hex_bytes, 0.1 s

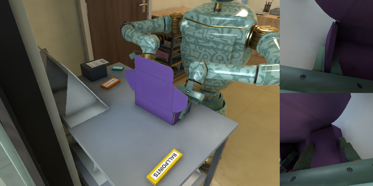R 23 452 725, -12 80 -58, -69 36 63, 60. L 167 508 595, -39 82 -41, -73 -1 68, 9. Base. Camera 534, 0 55 83, 100 0 0

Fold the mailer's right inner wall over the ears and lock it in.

7EB7F582175181979A745800800800800800800FFF800800800
